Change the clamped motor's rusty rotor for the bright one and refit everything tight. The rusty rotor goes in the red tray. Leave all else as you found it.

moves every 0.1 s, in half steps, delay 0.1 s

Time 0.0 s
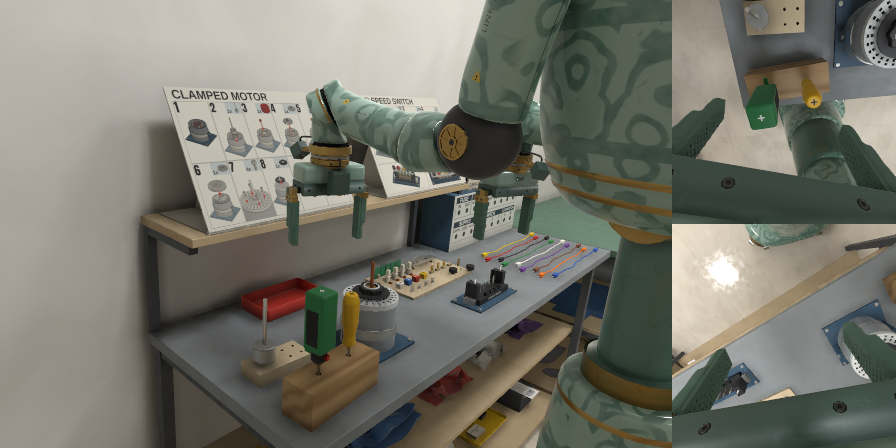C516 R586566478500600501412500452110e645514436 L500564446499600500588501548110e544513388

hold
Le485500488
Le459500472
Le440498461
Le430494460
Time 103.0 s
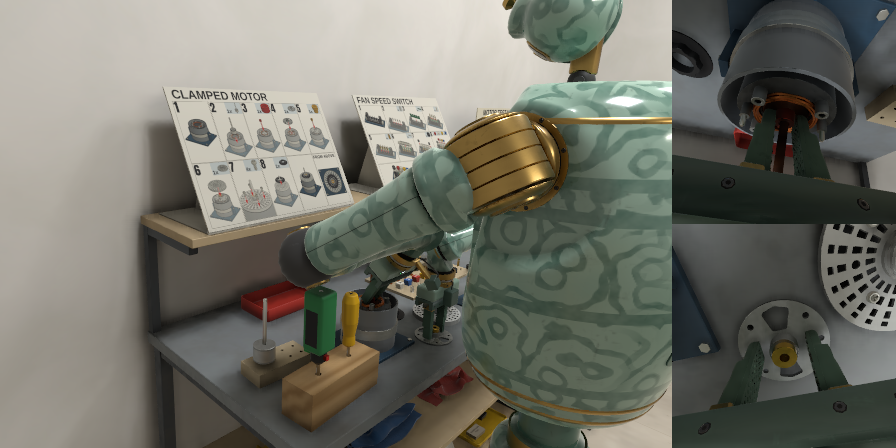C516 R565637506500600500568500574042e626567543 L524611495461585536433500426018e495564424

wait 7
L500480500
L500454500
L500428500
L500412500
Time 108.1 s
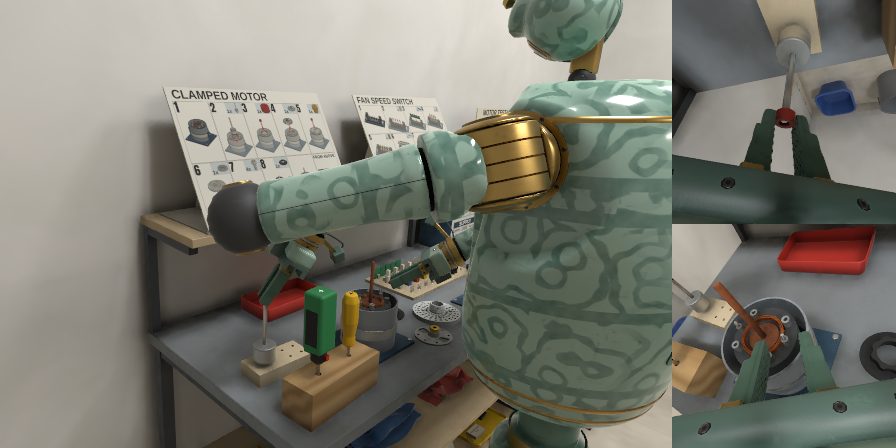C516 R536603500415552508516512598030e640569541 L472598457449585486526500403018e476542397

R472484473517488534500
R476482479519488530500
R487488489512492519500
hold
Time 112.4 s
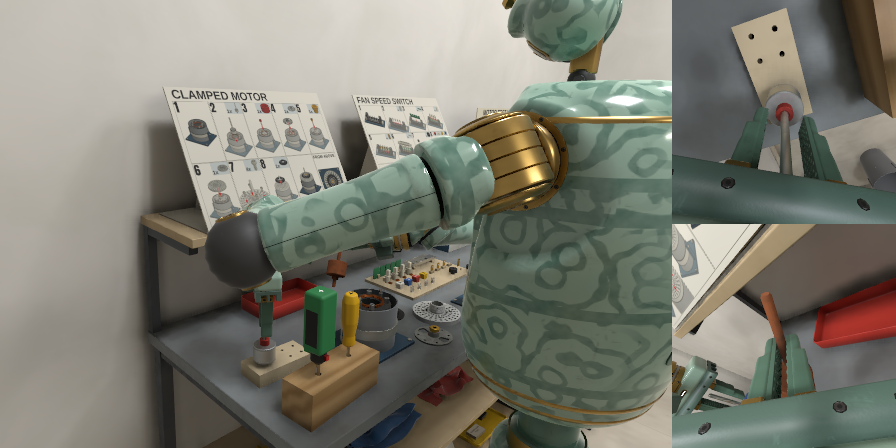C516 R504588513404526513526555579007e624577533 L473614458500600500525500403032e478549386

R470544536463518502500
R468544535463518502500
R469544533463518502500
R467542533464518500500
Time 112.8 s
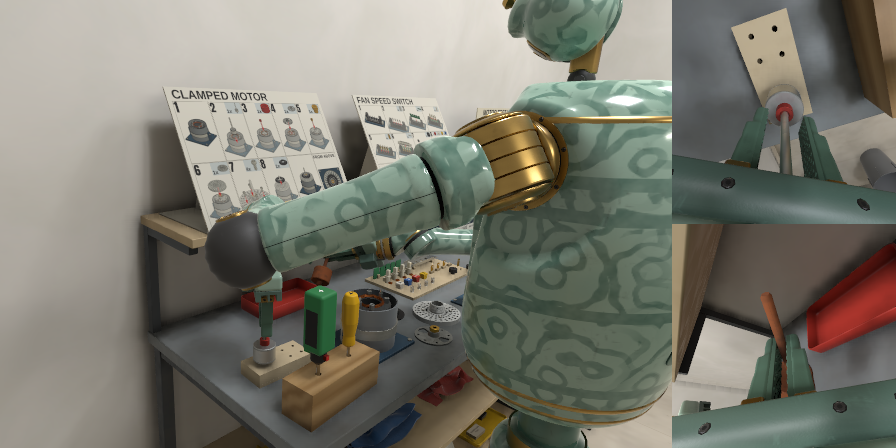C516 R497597521406529518534574558007e620582527 L473614458500600500525500403032e478549386

R464540534464518500500
R462536535466520500500
R459534536465520502500
R457532537463520502500
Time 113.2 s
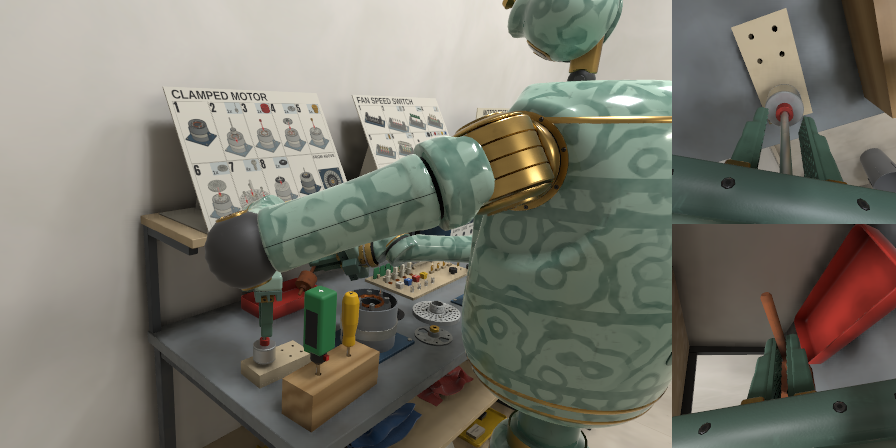C516 R489606528409534523540586533007e612584521 L473614458500600500525500403032e478549386

R455530537464522500500
R455528537466522500500
R458524534466522500500
R465520532468520501500
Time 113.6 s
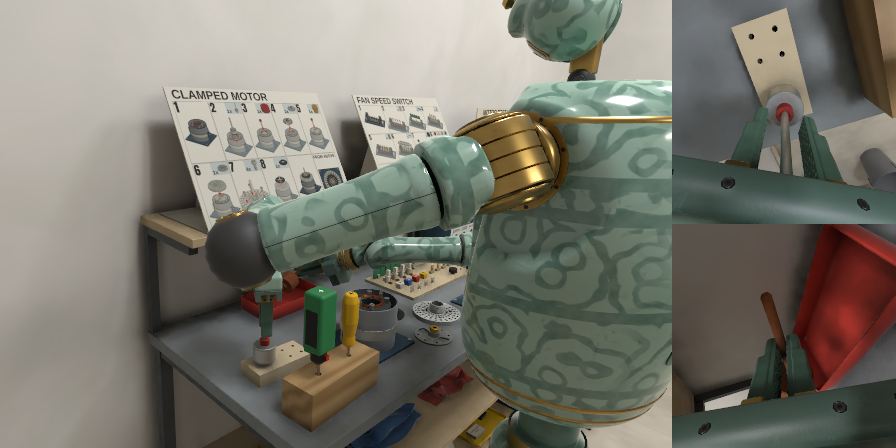C516 R479613536412540527542590504007e600582516 L473614458500600500525500403032e478549386

R481510517478512501500
R494502504
hold
hold
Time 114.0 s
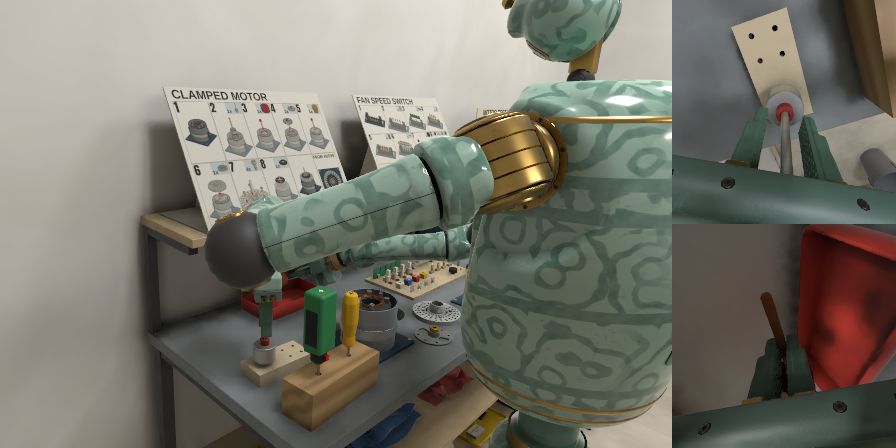C516 R474617541415544529542590486007e592578514 L473614458500600500525500403032e478549386

L500498500500500500468
hold
hold
hold
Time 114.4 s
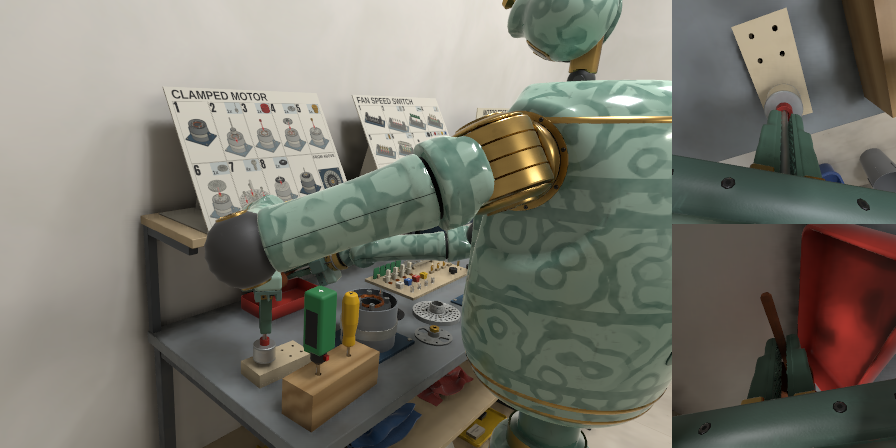C516 R474617541415544529542590487007e592578514 L473614458500600500525500403008e478549386

hold
R503496499497502501500
hold
hold
hold
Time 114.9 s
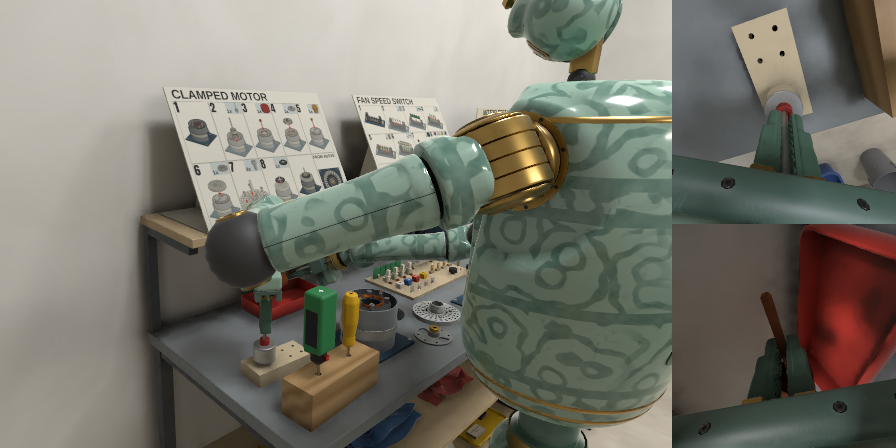C516 R475617541415545529542589486007e592578514 L473614458500600500525500403008e478549386

R500498500 L503476499
L503452499500502500500
L503440499502512501500
L505440498502526501500
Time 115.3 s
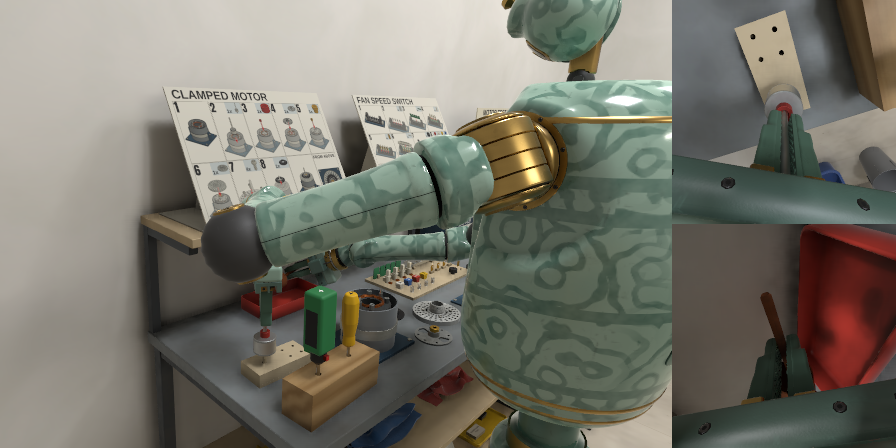C516 R474617541415545529542589486007e592578514 L473608458500600500524500403008e477547386

L509446493500536500500
R503496499 L516452491500538500500
L520456490500540500500
L524458487500540500500
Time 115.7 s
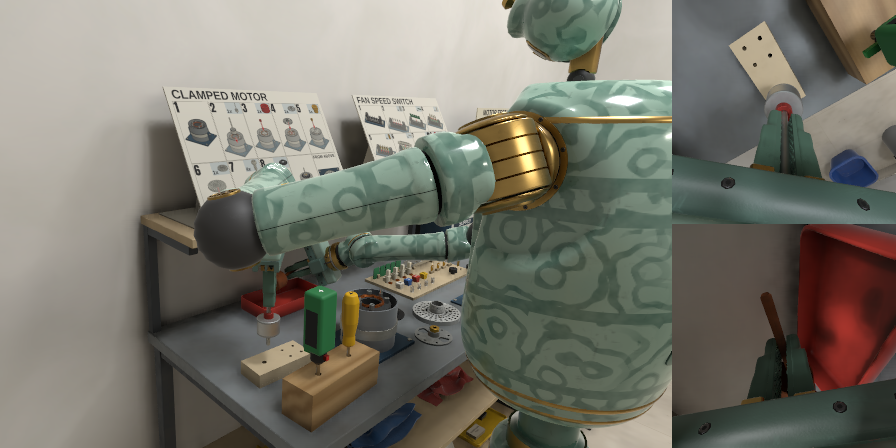C516 R474617541415545529542589486007e592578514 L476598456500600500499500400008e476542384

L527460484500540500500
L530462483501540498500
L527462484501540498500
L529462485500540500500
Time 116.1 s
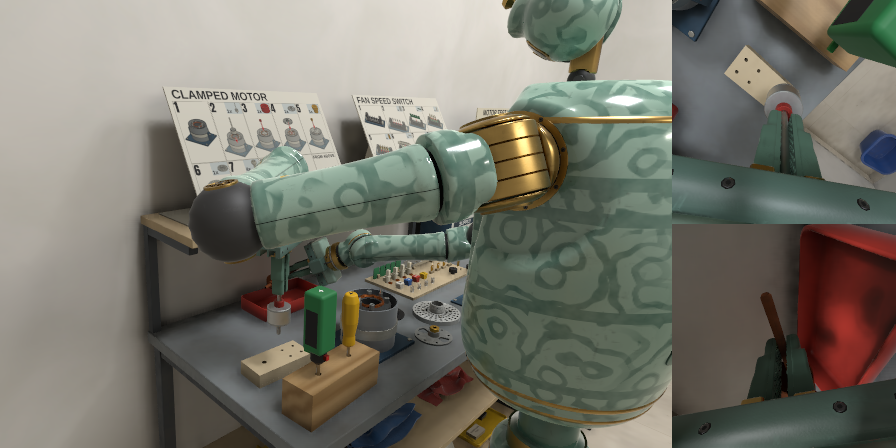C516 R474617541415545529542589486007e592578514 L481591453500600500470500405008e475539381

L529462485500540500500
L527464484500540500500
L524466487500540500500
L519470488500536500500
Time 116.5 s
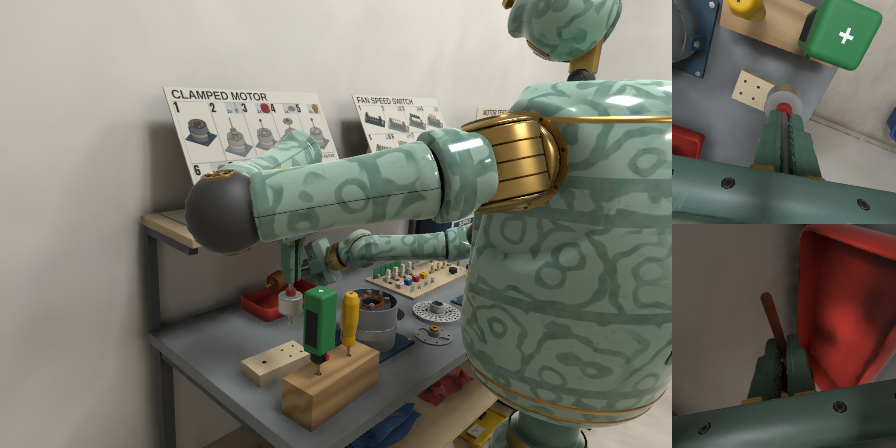C516 R474617541415545529542589486007e592578514 L486584450500600500443500417008e475536379

L511480493500524500500
L505490498
hold
hold
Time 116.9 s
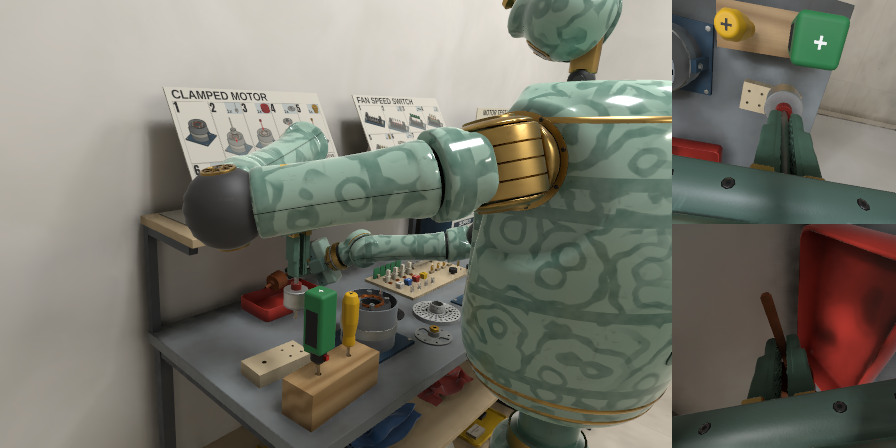C516 R474617541415545529542589486007e592578514 L488581449500600500432500426008e475535379

hold
R502494501 L503496499
Re505512508 L503494499e498506499
R501494498e507524511 Le496508501
R501496498499500502500e508532513 Le493510502
Re508534513 L500494500e491510501
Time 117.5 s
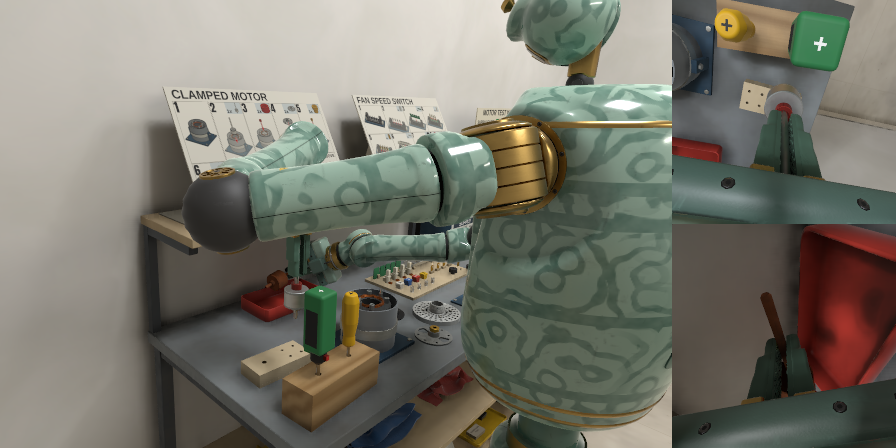C516 R475617541416545529543589485007e592580515 L488581449500600500432500426008e474536379

Re507538515 Le490512503
Re507542517 Le490512505
Re505544517 Le490514505
Re503544516 Le490514505
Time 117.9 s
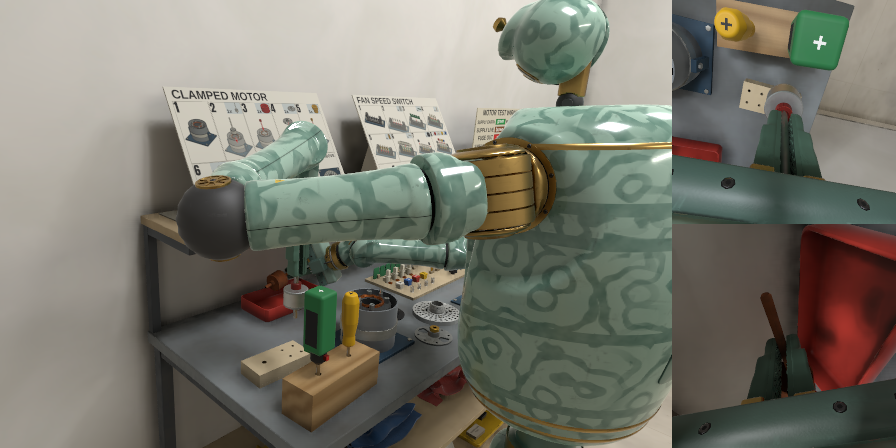C516 R475616541415545529542589486007e594588518 L488581449500600500432500426008e472538380

R500494500e501542515 Le490514505
Re499542515 Le490514505
R501496498e498540512 Le490514505
Re497536509 L500498500e492512504
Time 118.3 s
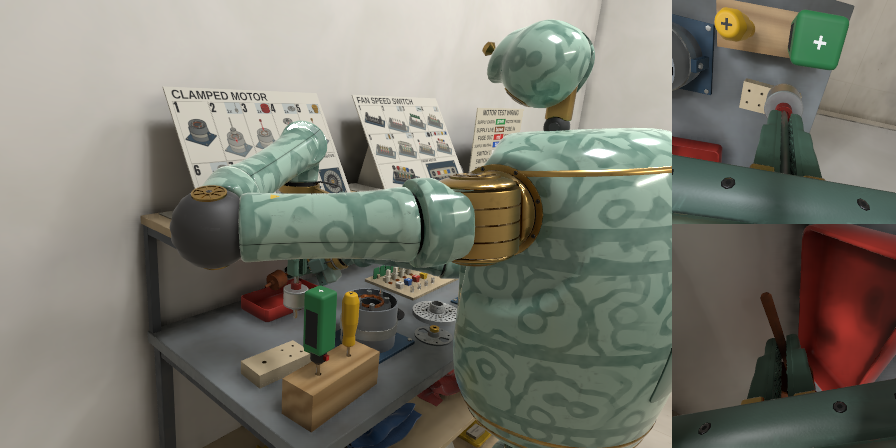C516 R474616541415545529542590486007e594597521 L488580449500600500432500426008e470542381

R500496500e497530509 Le494508504
R500498500e497524508 L503498499e495508502
Re499516504 L503498499
hold
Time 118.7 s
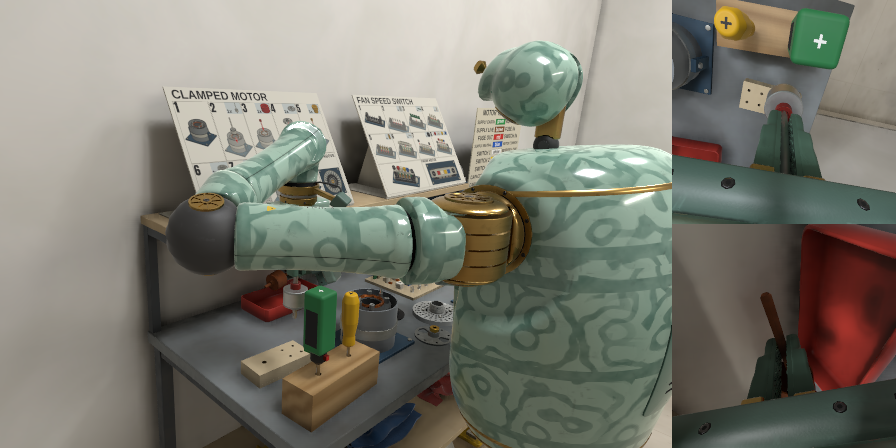C516 R474617541415545529542589486007e593604523 L488581449500600500432500426008e469544382

hold
R493522508499498502500
R483544517
R486536516499500502500
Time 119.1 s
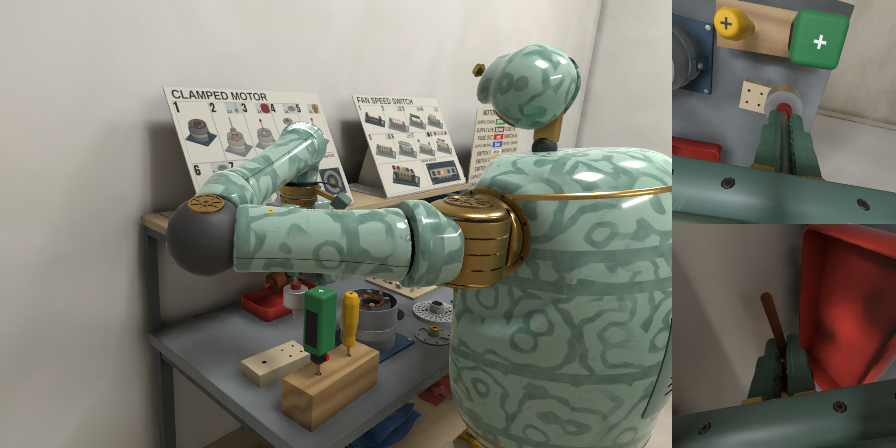C516 R474618541415544529542590486007e593604524 L488581449500600500432500426008e468544382

hold
hold
hold
hold
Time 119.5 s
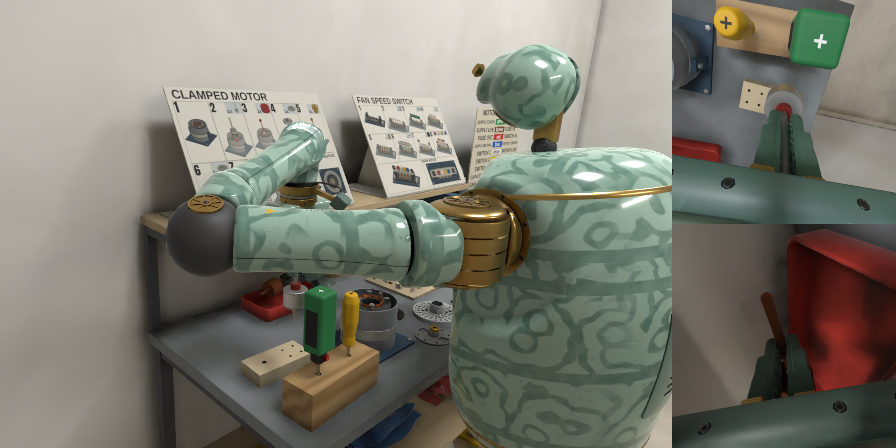C516 R472623544415544529542590486007e591603523 L488581449500600500432500426008e468544382

hold
R497516503491502490500
R494534504484502479500
R494534504484502479500
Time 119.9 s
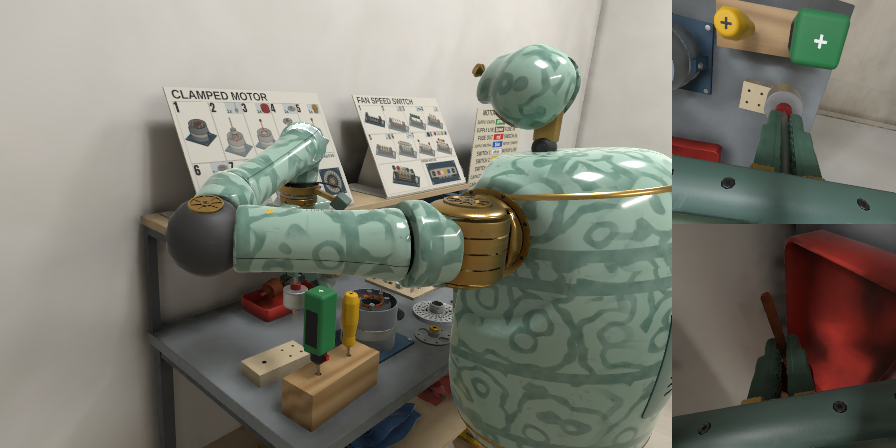C516 R471624544416547528544588484007e590603523 L488581449500600500432500426008e468544382

R497526501490502486500
R501512498
hold
hold
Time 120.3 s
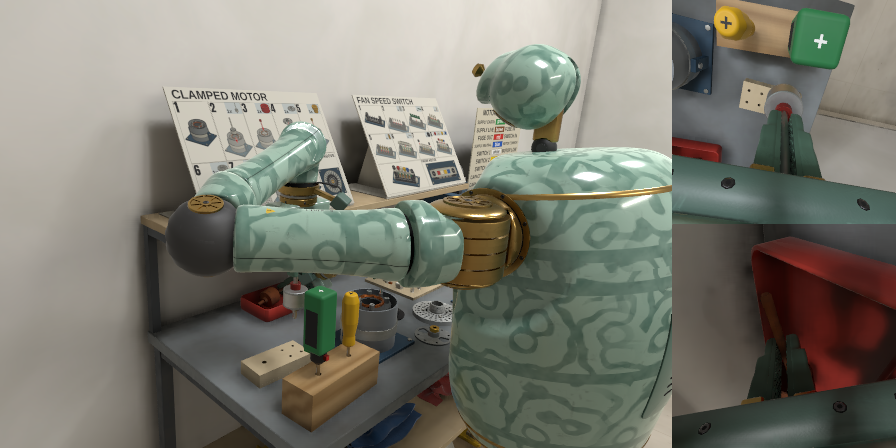C516 R470630544423558525554581477007e585599523 L488581449500600500432500426008e468544382

hold
R502500501501500498515
hold
hold
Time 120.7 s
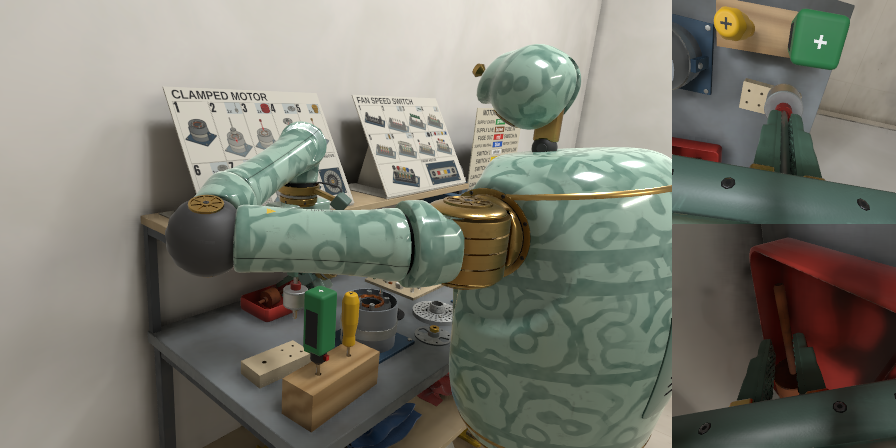C516 R470631545423559525554581477022e585599524 L488581449500600500432500426008e468544382

hold
hold
hold
R512488491
R524476481
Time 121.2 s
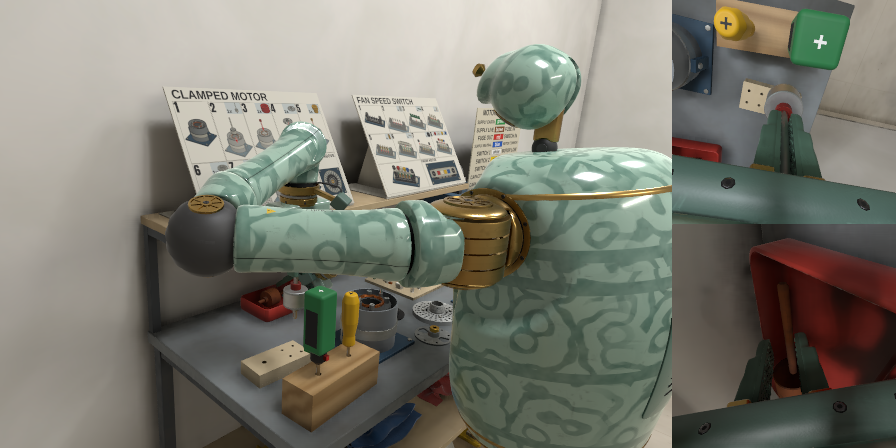C516 R470630544423559525554581477022e585599523 L488581449500600500432500426008e468544382

R537460473
R539448469
R521454482505498508500
R499468497509498516500
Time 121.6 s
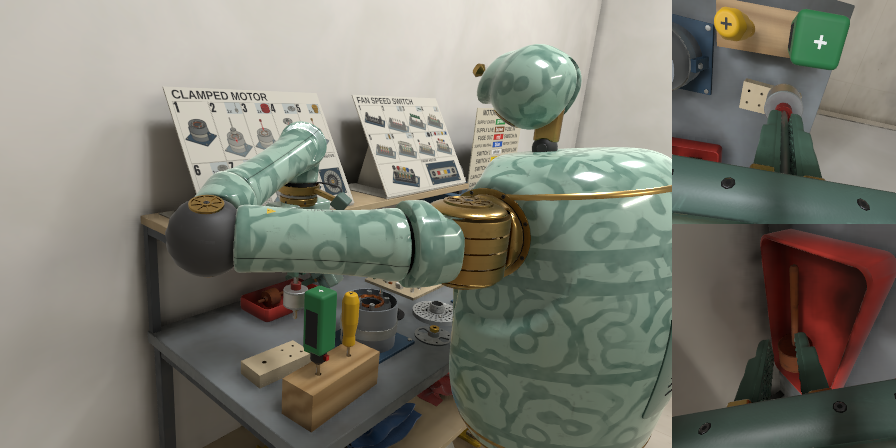C516 R477622539423558526553582477022e591603524 L488581449500600500432500426008e468544382

R487474508512498519500
R487474508512498519500
R494482504508498513500
R500492500504498506500
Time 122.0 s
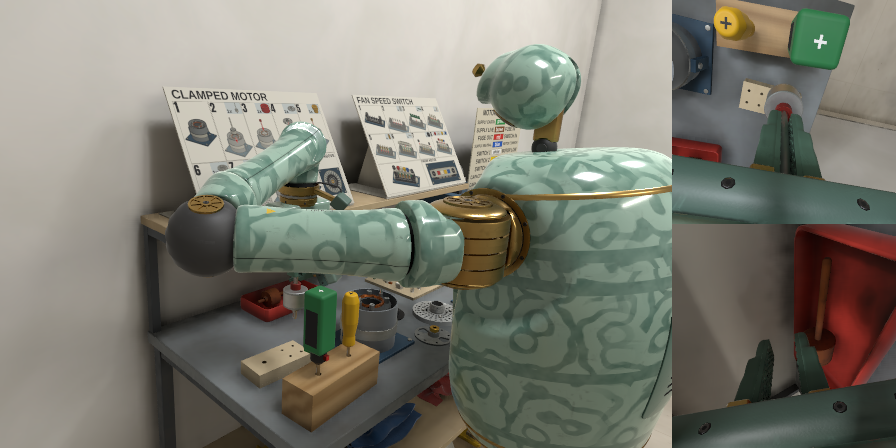C516 R475617540416545529543589485022e593604524 L488581449500600500432500426008e468544382

hold
hold
R500500500
hold
R500500500e500492494 L502498501e503496497
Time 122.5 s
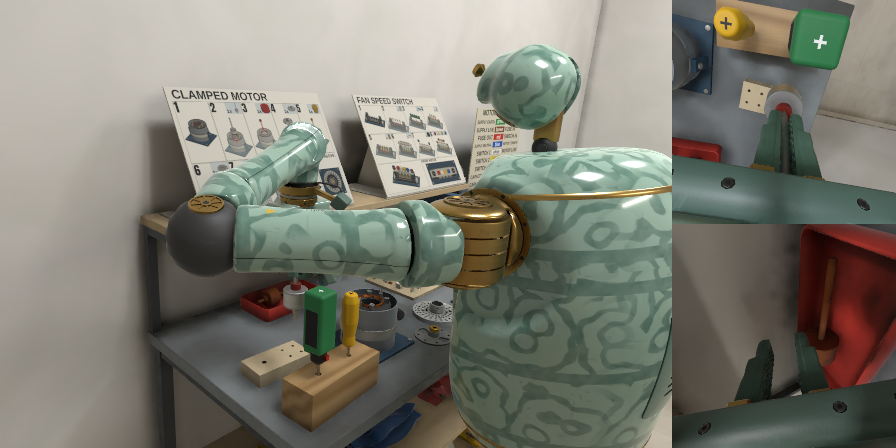C516 R475617540415544529542590486022e594604525 L488581449500600500432500426008e468544382

Re503484491 Le505492498
R503500499e503476491 L501498498e506492494
Re504470489 Le506490494
Re503464486 Le509488493
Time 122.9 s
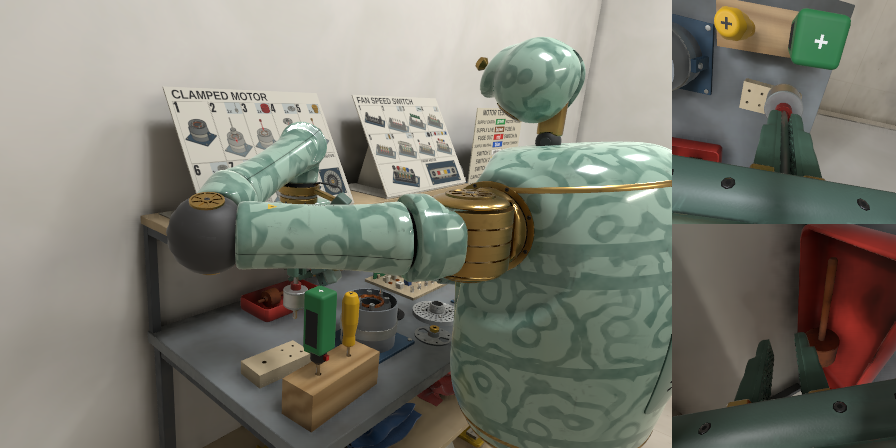C516 R475617541415544529542590486022e594601523 L488581449500600500432500426008e469543382

Re503460486 Le509486493
Re501458485 L503498499e511484493
Re499458485 Le511482493
Re498458482 Le511482493
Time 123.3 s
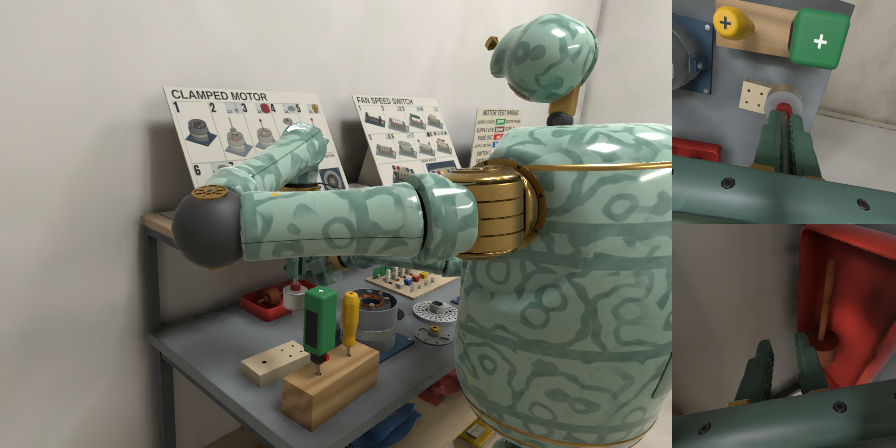C516 R475617541415544529542590487022e594593520 L488581449500600500432500426008e471541380

R503498499e495456483 Le511484493
Re495458483 L503494499e511484493
Re495464485 Le508484495
R503498499e494470487 Le508486496
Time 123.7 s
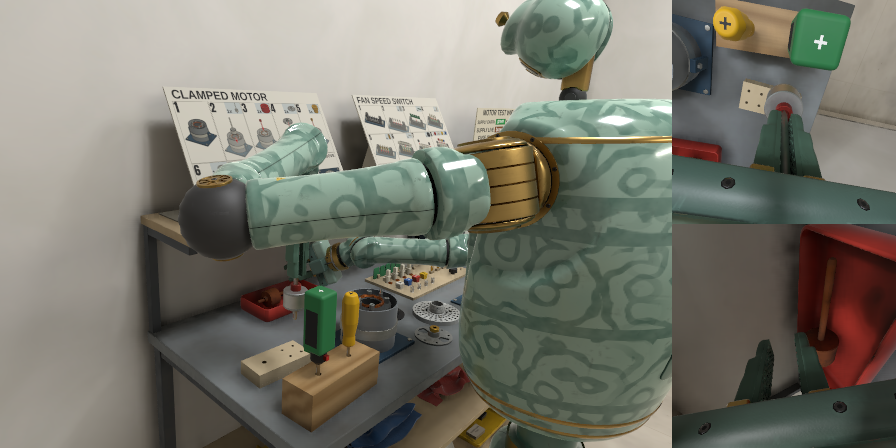C516 R475617541415544529542590487022e594584517 L488581449500600500432500426008e473537379

Re497476490 Le506490496
hold
hold
hold
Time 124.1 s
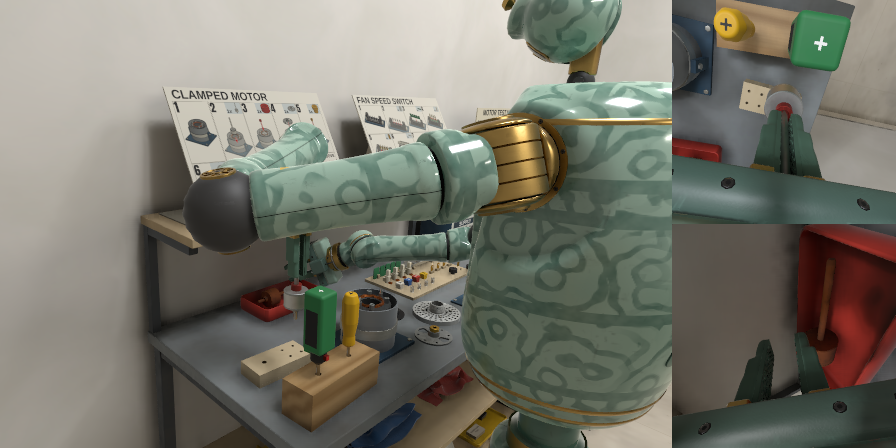C516 R475617540415544529542590486022e593579515 L488581449500600500432500426008e475536379

R500496500
hold
hold
R535494485503492492520 L524496528
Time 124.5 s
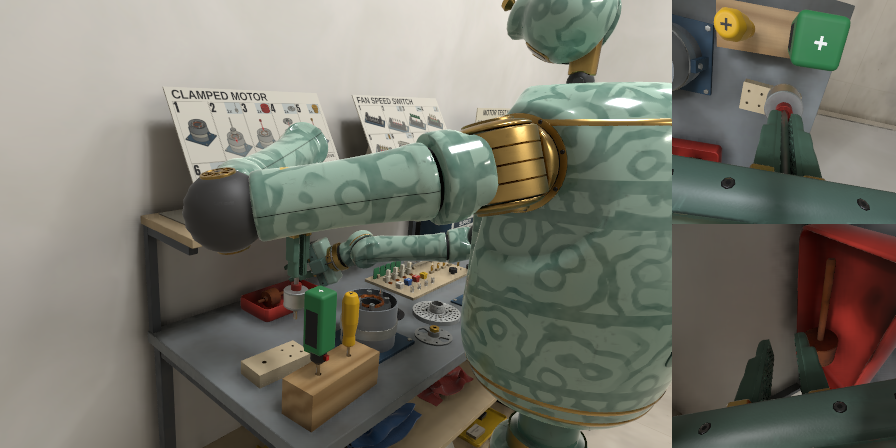C516 R475617540415544529542590486022e593579515 L488581449500600500432500426008e475535379

R573488469505482485500 L547498558
R598486463507474479500 L564498576
R601482462507472475500 L567498580
R597482461508472473500 L564500576
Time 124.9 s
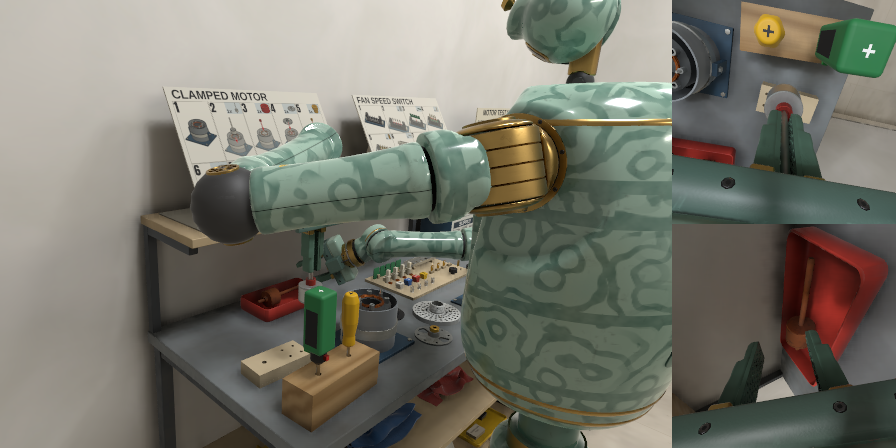C516 R487615536416551522551586495042e606581523 L496581459500600499432499426008e474536391

R593484461508472473500 L564502576
R593488468508472473500 L565500579
R589494471508474473500 L567498580
R589498473508474471500 L567500580
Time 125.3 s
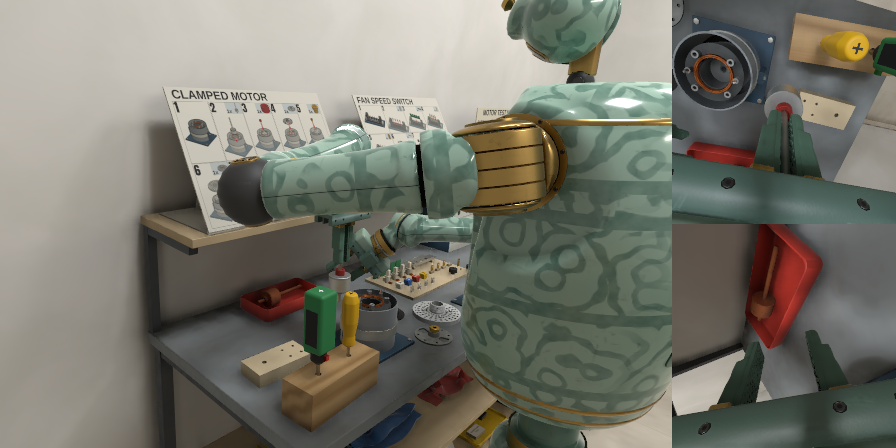C516 R507612528424565510565575511042e620575535 L509582475500600499432500426008e477536412

R584502473508474471500 L562500576e542508583
R582506474506474470500 L553500564e541508570
R579510475506476470500 L543500552
R577514475506476470500 L524500528502500501500
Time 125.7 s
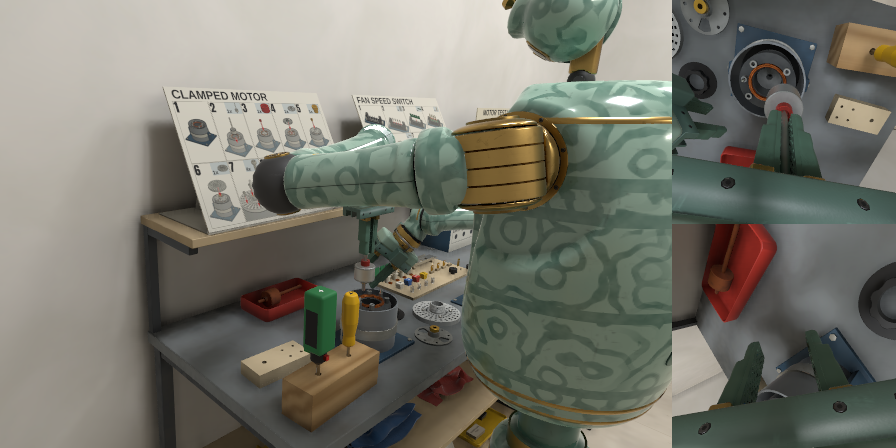C516 R524612523438578502575559528042e629568542 L522583491500600499432500426008e485537430

R573514473508476471500 L509496510
R570516470506476470500
R568516471506476470500
R567514473507476469500
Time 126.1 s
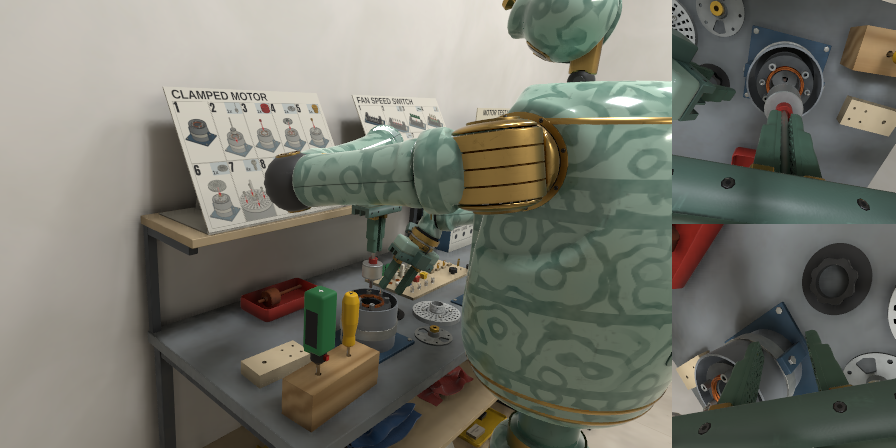C516 R540616517455589498580541544042e632563546 L525583495500600500432500426008e488537434

R565514473507476469500
R562514469506476470500
R560514469506476470500
R558516470507476469500
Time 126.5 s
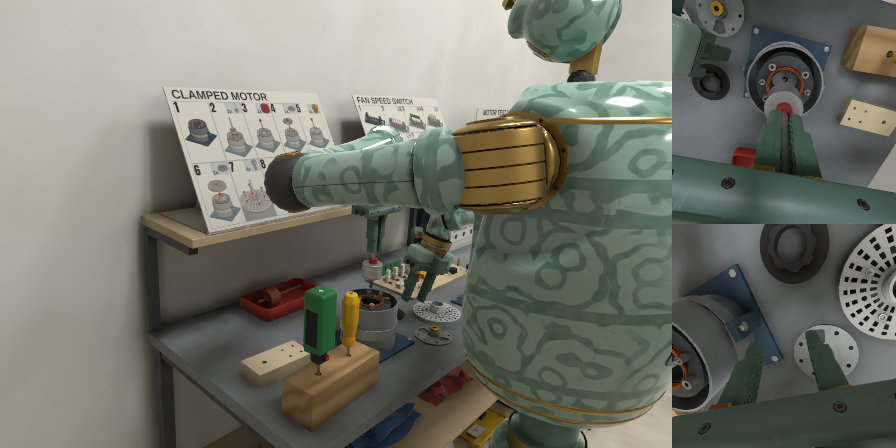C516 R553619511475597496578522559042e631561547 L525583495500600500432500426008e488537434

R553522472506476470500
R539534480505480474500
R524542487505486481500
R511530493
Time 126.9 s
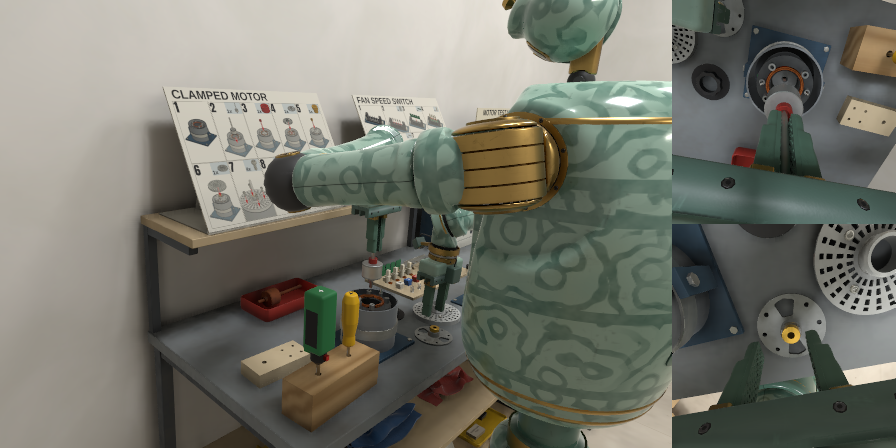C516 R564624506495600499570504572042e627561547 L525583495500600500432500426008e488537434

hold
hold
hold
R502518501 L501514498
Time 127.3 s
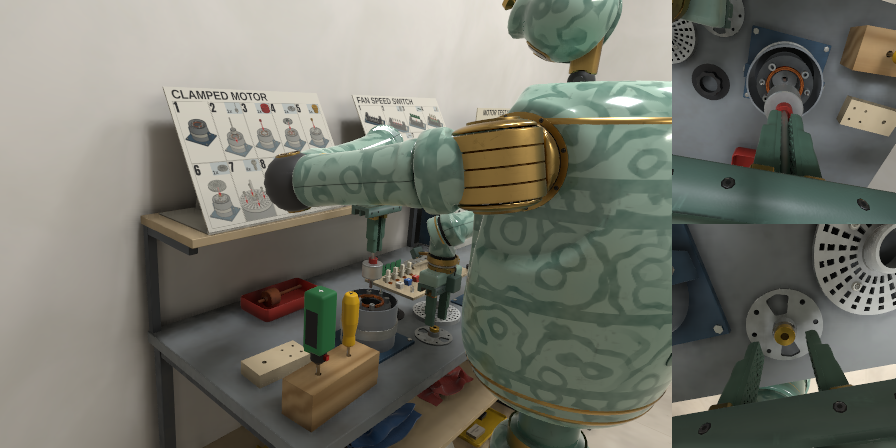C516 R565628506500600500568500574042e625563545 L525583495500600500432500426008e488537434

R502538501 L501532498
R503540499 L501540498
R501528498 L501536498
R501514498500500500500 L501534498
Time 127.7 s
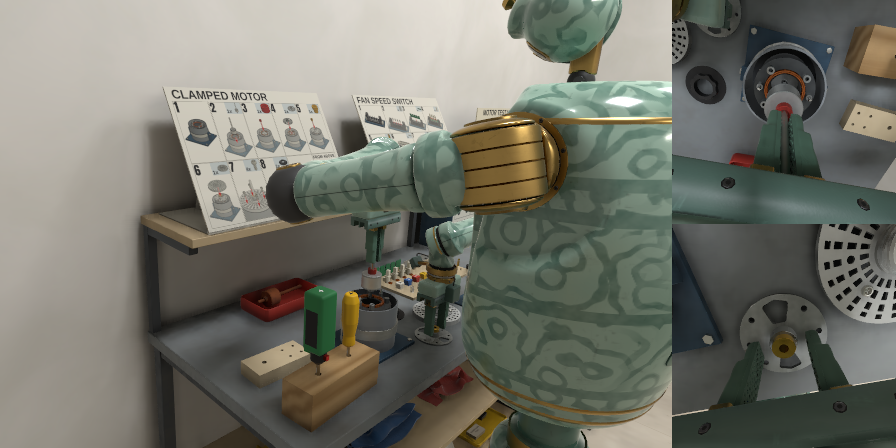C516 R565635506500600500568500574042e626566544 L525590495500600500432500426008e489541433

L501534498
L503532499
L503530499
L501524498
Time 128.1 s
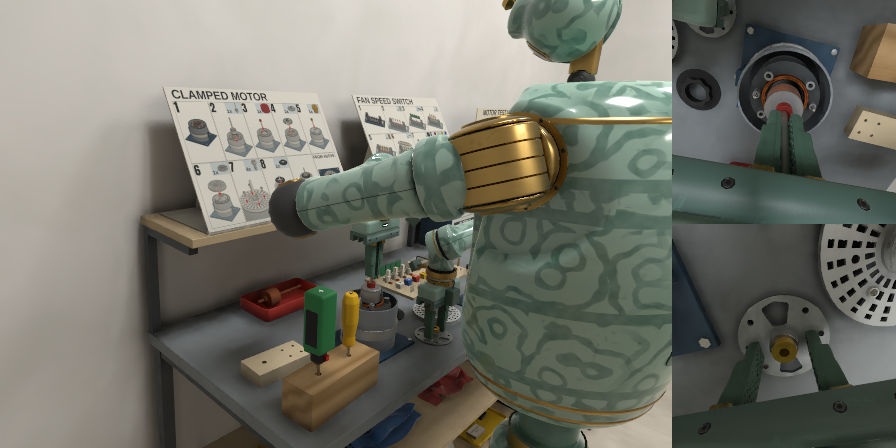C516 R565636505500600500568500574042e626566543 L525598495500600500432500426008e490547432

L500520500
L499518502
L500514500
L500514500
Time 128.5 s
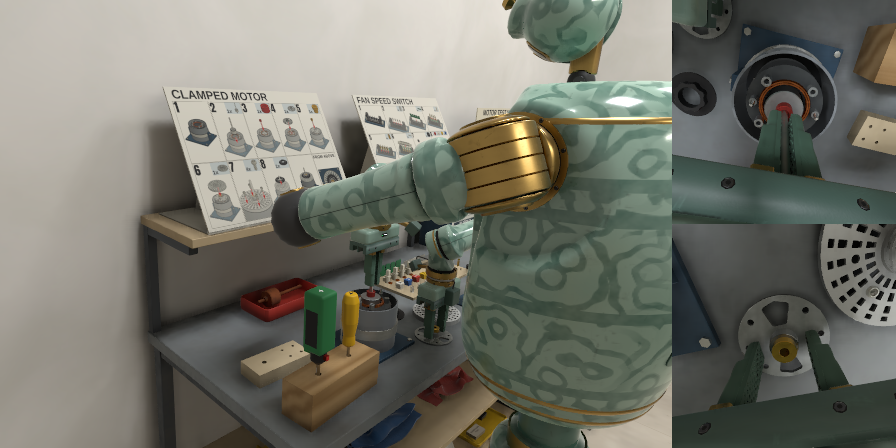C516 R565636505500600500568500574042e626566543 L525603495500600499432500426008e491550431

L500514500
hold
hold
hold
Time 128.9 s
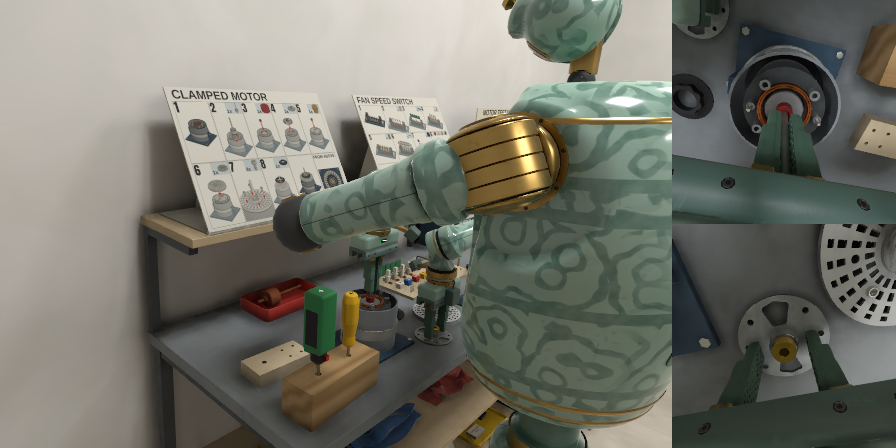C516 R565636505500600500568500574042e626566543 L525606494500600499432500426008e492553431

R500500500500500500460 L499498502502500501516
R500500500500500500460
R500500500500500500467
L503500499
hold
